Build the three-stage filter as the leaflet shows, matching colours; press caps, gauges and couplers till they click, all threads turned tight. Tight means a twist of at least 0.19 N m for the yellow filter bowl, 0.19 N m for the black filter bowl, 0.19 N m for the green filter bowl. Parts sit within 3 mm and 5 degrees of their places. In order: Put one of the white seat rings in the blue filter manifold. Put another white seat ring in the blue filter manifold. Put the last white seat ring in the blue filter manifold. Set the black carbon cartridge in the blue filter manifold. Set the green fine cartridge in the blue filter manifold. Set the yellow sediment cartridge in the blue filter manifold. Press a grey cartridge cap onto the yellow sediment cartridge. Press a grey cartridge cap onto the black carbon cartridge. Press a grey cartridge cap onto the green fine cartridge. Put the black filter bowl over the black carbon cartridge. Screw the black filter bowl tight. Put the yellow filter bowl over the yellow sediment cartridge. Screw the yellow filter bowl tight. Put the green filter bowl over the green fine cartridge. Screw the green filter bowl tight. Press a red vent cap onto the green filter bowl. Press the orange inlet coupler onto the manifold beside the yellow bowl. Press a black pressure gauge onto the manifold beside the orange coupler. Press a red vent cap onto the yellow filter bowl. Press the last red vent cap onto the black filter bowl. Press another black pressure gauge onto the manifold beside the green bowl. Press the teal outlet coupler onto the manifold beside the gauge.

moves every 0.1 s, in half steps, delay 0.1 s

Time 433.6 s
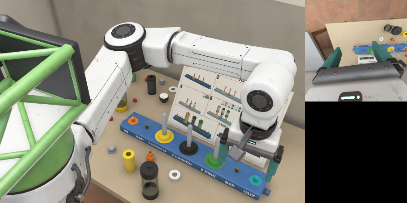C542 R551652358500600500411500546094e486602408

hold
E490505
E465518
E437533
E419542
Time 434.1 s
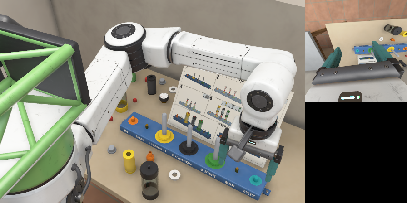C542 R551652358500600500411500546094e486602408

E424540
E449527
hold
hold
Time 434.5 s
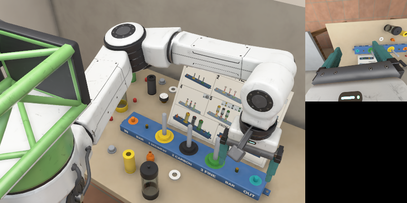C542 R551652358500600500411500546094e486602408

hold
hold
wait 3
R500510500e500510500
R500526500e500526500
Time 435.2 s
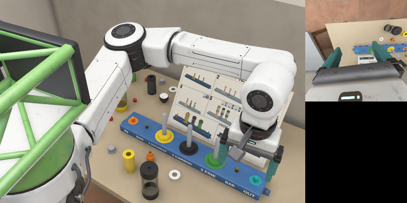C542 R551653358500600500411500546094e486602408

R500538500e500540500
R500538500e500540500
R499530498e500532500
hold
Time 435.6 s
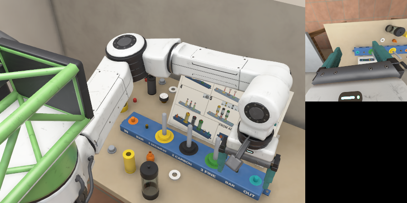C542 R551660358500600500411500546094e486610408

hold
hold
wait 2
R500500500
B502503500
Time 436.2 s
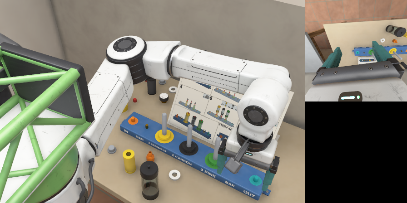C542 R551661358500600500411500546094e486611408

B506508500
B510513500
B514518500
B518523500
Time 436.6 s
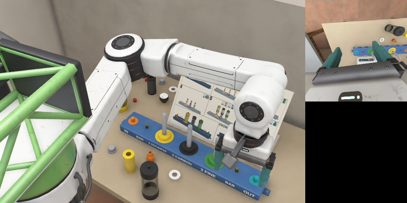C542 R549661363500600500411500546094e483611414

B522528500
B526532500
B529536500
B531539500
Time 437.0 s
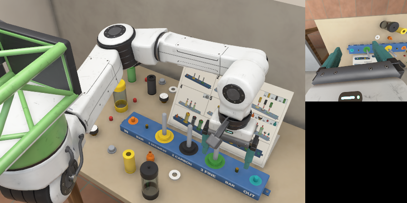C542 R542661378500600500411500546094e476611431

B533542500
B535545500
B537547500
B538549500
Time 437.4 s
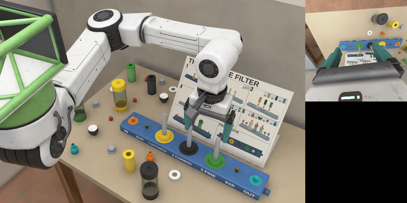C542 R532661400500600500411500546094e466611453

B539549500
B539549499
B538548500
B537547500
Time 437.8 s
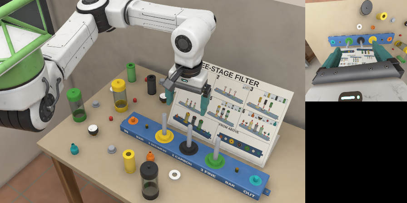C542 R521661425500600500411500546094e454611478

B536546500
B534544500
B532541500
B529537500
